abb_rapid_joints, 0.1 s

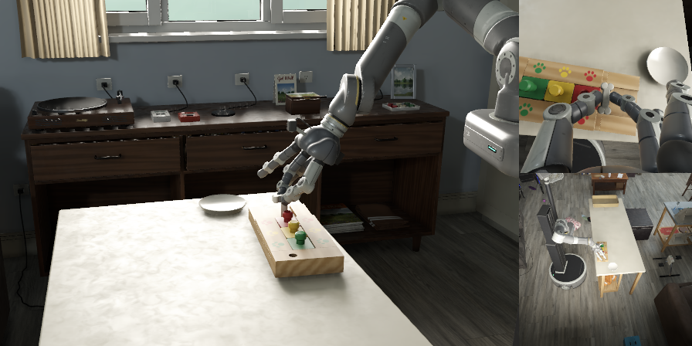R joints 82 64 63 135 57 -34 -15, 549 -110 91, 57 12 -81, 24 -97 2, 10, tips 0 -17 175, 30 108 170, 0 16 178, -30 100 173. Torso joints 779. Base. Camera 676 1216 563, -5 -95 -30, -100 5 0
MoveAbsJ [81.8,63.5,63.0,135.4,57.2,-33.7,-15.3], vmax, fine, tool0;
g_MoveTo 10.1;
Set_thumb [0.0,-17.3,175.1];
Set_index [30.3,108.2,169.9];
Set_middle [0.0,16.1,177.9];
Set_ring [-30.3,100.3,173.3];
Set_torso [779.1];
Set_base [0.0,0.0,0.0];

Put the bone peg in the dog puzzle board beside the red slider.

MoveAbsJ [81.6,65.2,62.6,135.4,55.9,-35.8,-13.3], vmax, fine, tool0;
g_MoveTo 0.0;
Set_thumb [0.0,-13.1,173.8];
Set_index [30.3,108.8,169.6];
Set_middle [0.0,8.6,175.0];
Set_ring [-30.3,100.1,173.3];
